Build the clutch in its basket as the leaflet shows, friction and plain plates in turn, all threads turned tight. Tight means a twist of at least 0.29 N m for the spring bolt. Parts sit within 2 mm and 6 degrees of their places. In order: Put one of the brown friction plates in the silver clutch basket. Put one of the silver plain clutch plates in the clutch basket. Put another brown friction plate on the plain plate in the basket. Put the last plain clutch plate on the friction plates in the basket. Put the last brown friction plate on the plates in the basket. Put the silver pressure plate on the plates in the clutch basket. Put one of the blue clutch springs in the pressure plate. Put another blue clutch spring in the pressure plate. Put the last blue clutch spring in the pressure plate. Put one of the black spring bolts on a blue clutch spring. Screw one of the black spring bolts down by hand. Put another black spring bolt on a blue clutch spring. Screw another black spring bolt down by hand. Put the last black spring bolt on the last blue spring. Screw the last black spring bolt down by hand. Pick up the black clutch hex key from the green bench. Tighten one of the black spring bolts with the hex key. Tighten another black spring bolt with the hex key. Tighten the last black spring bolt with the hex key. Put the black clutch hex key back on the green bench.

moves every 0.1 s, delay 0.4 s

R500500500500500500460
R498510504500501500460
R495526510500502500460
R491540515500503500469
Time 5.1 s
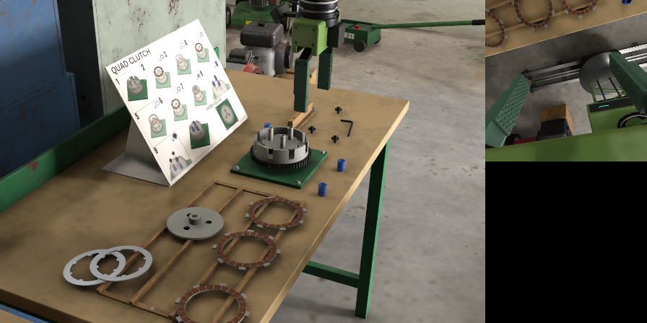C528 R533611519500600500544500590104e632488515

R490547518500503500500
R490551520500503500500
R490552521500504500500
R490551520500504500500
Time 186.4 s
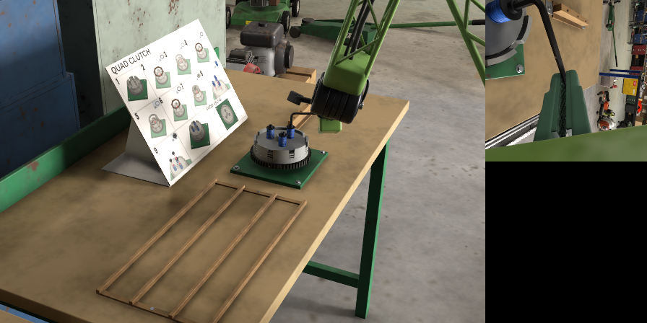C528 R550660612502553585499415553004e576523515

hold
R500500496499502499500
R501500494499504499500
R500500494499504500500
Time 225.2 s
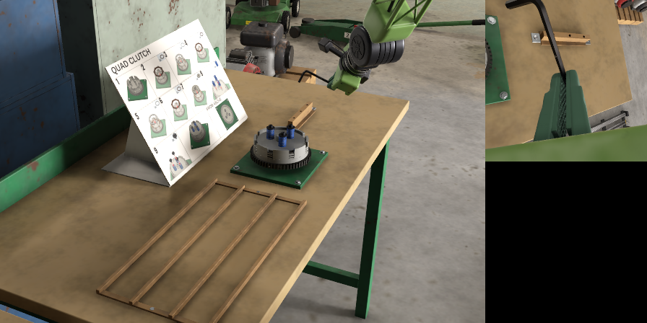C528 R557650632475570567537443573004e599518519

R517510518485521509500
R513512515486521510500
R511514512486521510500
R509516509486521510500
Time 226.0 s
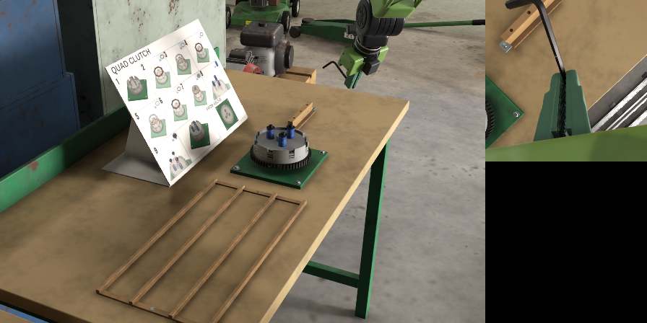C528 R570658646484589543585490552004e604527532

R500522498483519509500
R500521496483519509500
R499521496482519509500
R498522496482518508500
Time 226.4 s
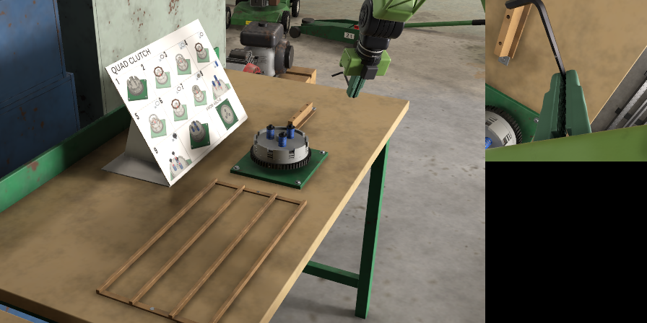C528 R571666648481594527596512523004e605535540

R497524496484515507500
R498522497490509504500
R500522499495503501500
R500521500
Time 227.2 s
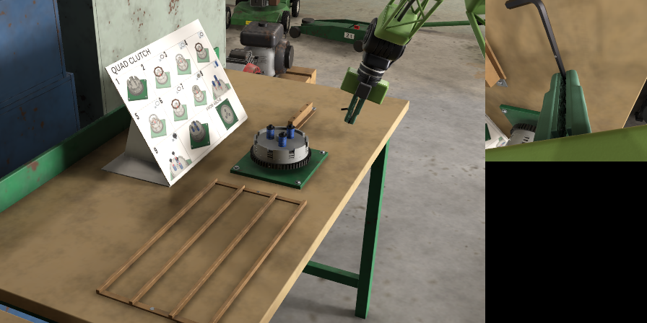C528 R570685645470595499593529476004e608553556

R500504500
R500501500
hold
hold
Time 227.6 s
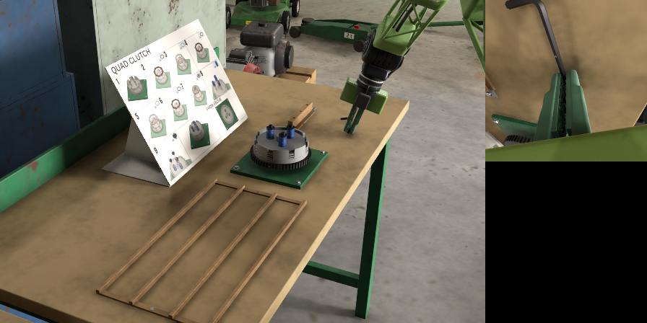C528 R571692645470595499593529476004e607557559

R500499500500500500510
R500498500500500500511
R502493500
R504489500500500500536
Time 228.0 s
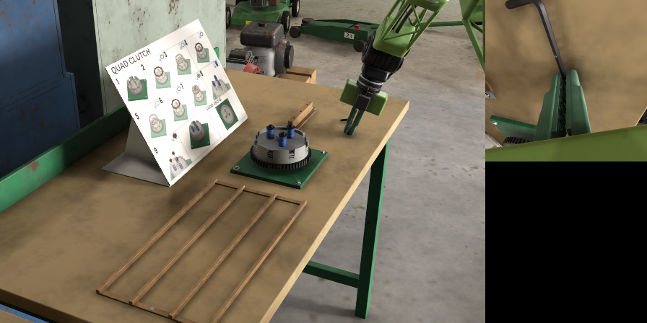C528 R571692645470595499593529476004e607557559

R503479500
R500470500
R500460500
R500452500
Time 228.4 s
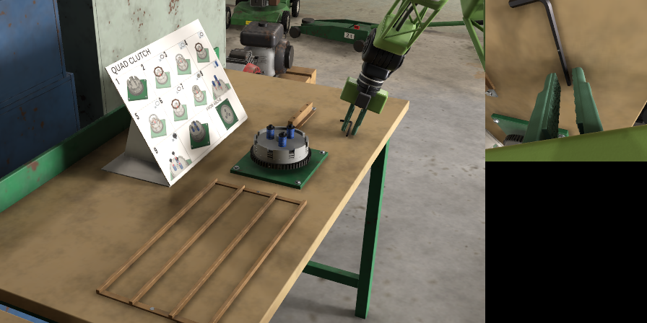C528 R571690645470595499593529476019e608556559

R500450500
R500454500
R500466500
R500478500
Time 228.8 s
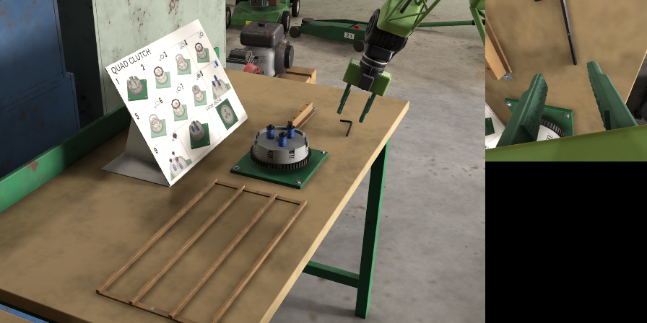C528 R572673645470595499593529476050e609547552

R499490501
hold
R500500500
hold
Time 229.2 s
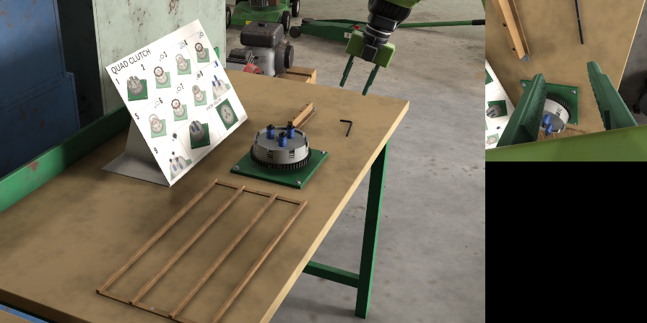C528 R572658645470595499593529476050e610541547

hold
hold
hold
hold
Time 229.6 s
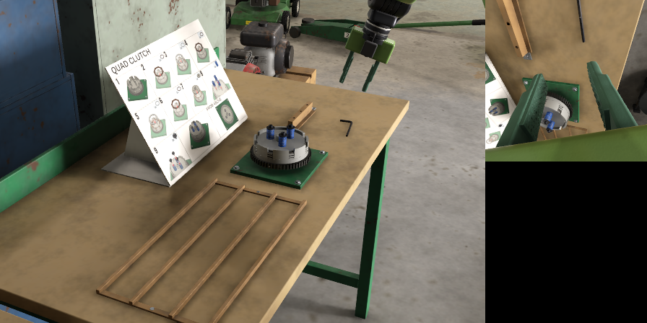C528 R572657645470595499593529476050e611540547

hold
hold
hold
hold
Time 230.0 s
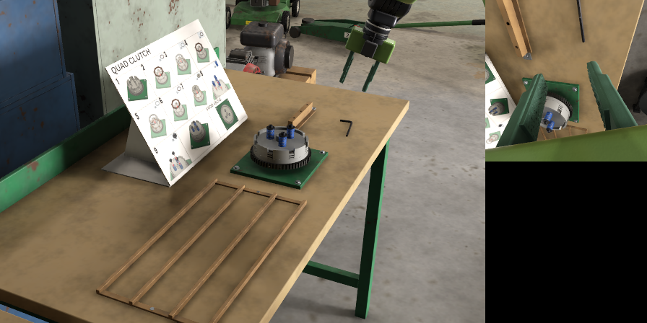C528 R572657645470595499593529476050e611540547

hold
hold
hold
hold
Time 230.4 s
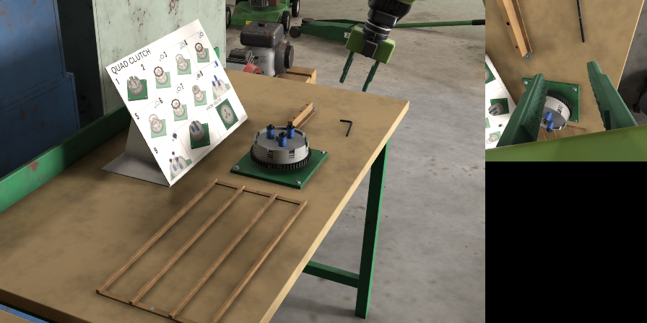C528 R572657645470595499593529476050e611540547

done
